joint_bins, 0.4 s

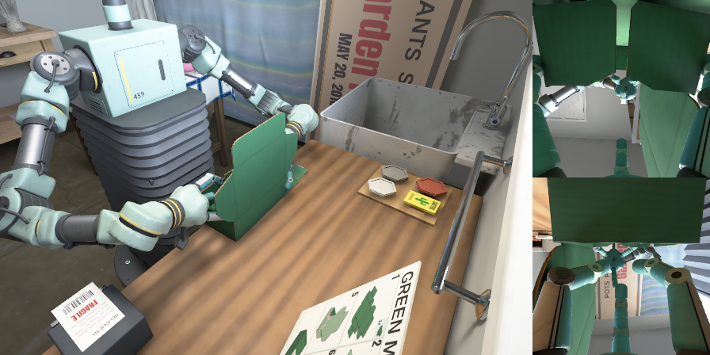R joints 49 43 -46 87 -82 89 22, 490 -118 885, -14 92 -37, -88 5 46, 33, tips 0 -25 147, 21 12 147, -21 12 147. L joints 34 37 -33 97 -88 77 37, 477 69 863, 0 -97 -26, 84 14 -53, 142, tips 0 96 138, 82 -48 139, -80 -46 141. Torso joints 283. Base. Camera 931 -494 1362, -49 63 -60, 79 61 0

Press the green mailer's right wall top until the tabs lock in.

132 129 129 131 129 129 134 59 128 128 128 128 128 128 128 128 128 129 127 128 128 128 128 128 255 128 128 128 128 126 128 128 128 128 128 128 128 128
